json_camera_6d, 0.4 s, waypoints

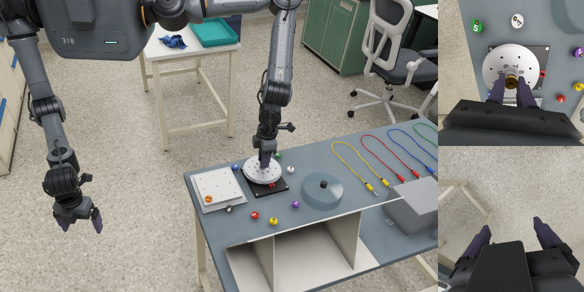R -420 249 1013, -1 75 66, -100 -5 4, 94. L 161 54 1183, -1 75 66, 14 65 -74, 27. Base. Camera 1717, 1 -75 -66
{"right": {"position": [-0.420, 0.249, 1.013], "rotation": [-0.059, 0.658, -0.751, -0.998, -0.047, 0.037], "gripper": 0.094}, "left": {"position": [0.161, 0.054, 1.183], "rotation": [0.990, -0.088, 0.110, 0.140, 0.652, -0.745], "gripper": 0.027}, "base": [0.000, 0.000, 0.000]}

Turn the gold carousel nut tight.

{"right": {"position": [-0.421, 0.249, 1.012], "rotation": [-0.059, 0.658, -0.751, -0.998, -0.048, 0.037], "gripper": 0.094}, "left": {"position": [0.160, 0.055, 1.182], "rotation": [0.735, 0.449, -0.508, -0.678, 0.478, -0.559], "gripper": 0.000}, "base": [0.000, 0.000, 0.000]}
